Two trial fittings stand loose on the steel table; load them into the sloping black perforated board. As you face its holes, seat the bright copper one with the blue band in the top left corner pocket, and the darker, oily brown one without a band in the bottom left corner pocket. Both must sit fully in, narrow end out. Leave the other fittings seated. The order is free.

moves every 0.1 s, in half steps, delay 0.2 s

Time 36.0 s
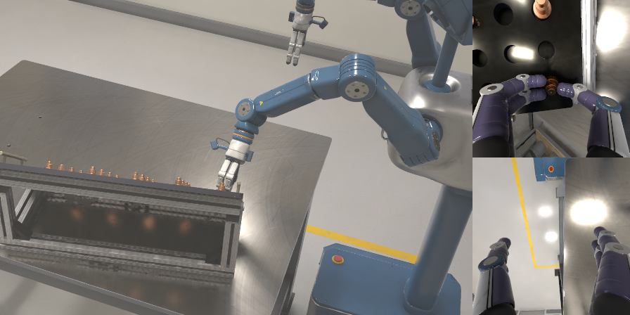C536 R576737730500600500468500405126t500425646i512574647m488574647e660675709 L519782592474577441524564573014t500517630i512485631m488485631e603690605

L499506493492482481500t500487491i500509495m500509495
L501506492493484482500
L503502495496490488500
hold
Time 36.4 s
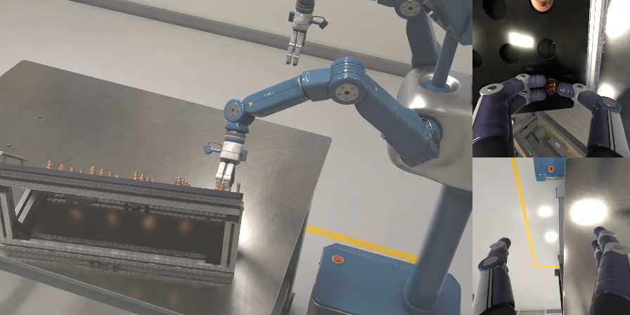C536 R576738730500600500468500405126t500425646i512574647m488574647e660675709 L519783591490576436524564573014t500517630i512485631m488485631e598695610

hold
hold
L505498496t500490493i500508496m500507496
Lt500496498i500503499m500503499
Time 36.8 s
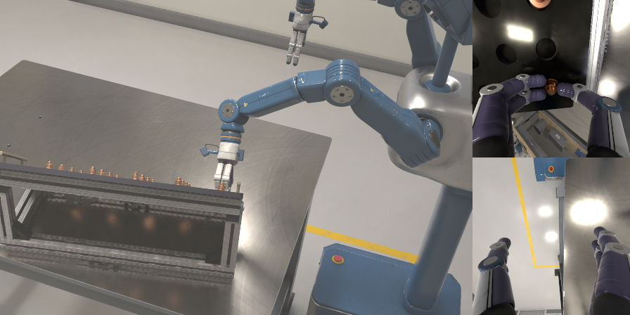C536 R576738730500600500468500405126t500425646i512574647m488574647e660675709 L519783591494576435524564573015t500517630i512485631m488485631e596698612

Lt500501500i500499500m500499500
Lt500503500i500497500m500497500
Lt500503500
hold
L506496498t500503500i500497500m500497500
L507484509t500502500
L507468522
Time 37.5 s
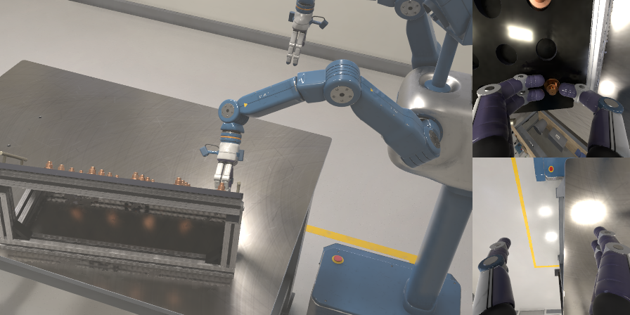C536 R576738730500600500468500405126t500425646i512574647m488574647e660675709 L519783591494576435524564573020t500520630i512482631m488482631e596698611

L507452538
L509442547
L511432555
L510428558
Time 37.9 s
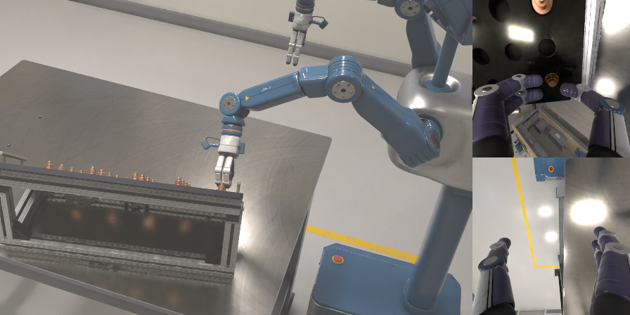C536 R576737730500600500468500405126t500425646i512574647m488574647e660675709 L519777596494576435524564573024t500522630i512480631m488480631e598695617

L510442548
L506458533
L505478516
hold
